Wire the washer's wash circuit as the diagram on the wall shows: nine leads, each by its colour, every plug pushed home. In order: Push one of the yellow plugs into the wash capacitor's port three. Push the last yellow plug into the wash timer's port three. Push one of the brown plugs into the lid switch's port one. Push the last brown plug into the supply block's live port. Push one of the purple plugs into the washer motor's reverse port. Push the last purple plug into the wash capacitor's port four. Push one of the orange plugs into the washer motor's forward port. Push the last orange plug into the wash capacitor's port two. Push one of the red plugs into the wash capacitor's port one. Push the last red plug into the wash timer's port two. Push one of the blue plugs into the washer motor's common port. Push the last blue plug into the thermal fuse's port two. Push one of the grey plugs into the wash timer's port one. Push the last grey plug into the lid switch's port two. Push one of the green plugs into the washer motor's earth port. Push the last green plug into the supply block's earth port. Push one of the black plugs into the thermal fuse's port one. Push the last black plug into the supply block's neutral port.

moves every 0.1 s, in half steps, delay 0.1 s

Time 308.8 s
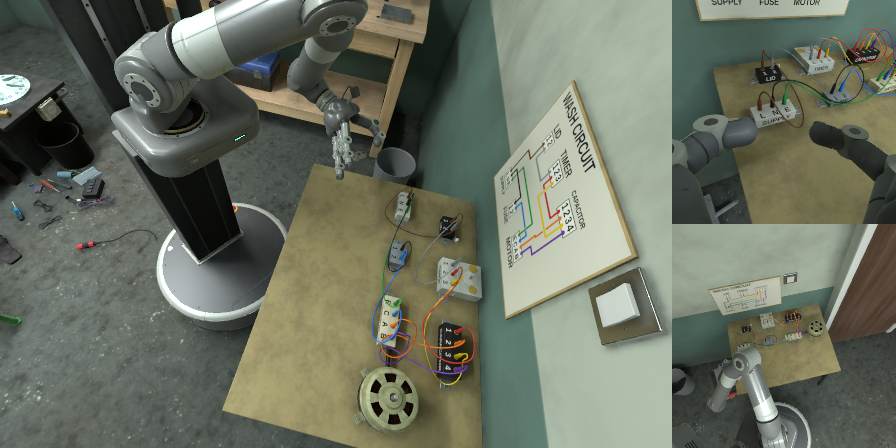C557 R542654407573534441439495421045t500464658i530625657m500533660r470623658e503554385

done
